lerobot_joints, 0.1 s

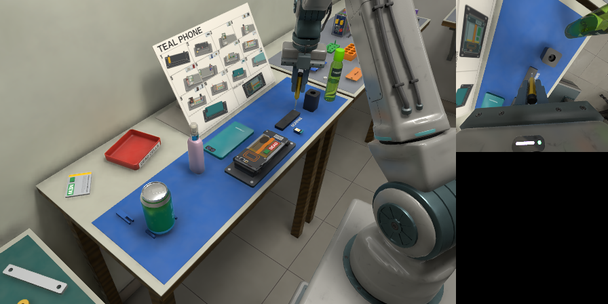R joints 29 36 -25 95 18 53 3, 427 -394 837, 0 1 -100, -90 -43 0, 14. Torso joints 404. Base. Camera 120 431 1359, 41 -62 -67, -84 -55 0
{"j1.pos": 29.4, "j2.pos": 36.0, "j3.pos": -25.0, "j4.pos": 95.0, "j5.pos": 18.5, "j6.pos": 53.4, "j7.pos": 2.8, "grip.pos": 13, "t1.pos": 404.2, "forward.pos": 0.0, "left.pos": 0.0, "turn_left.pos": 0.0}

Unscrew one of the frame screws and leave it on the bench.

{"j1.pos": 29.3, "j2.pos": 36.2, "j3.pos": -24.8, "j4.pos": 95.5, "j5.pos": 18.7, "j6.pos": 52.7, "j7.pos": 2.8, "grip.pos": 0, "t1.pos": 404.2, "forward.pos": 0.1, "left.pos": 0.0, "turn_left.pos": 0.0}
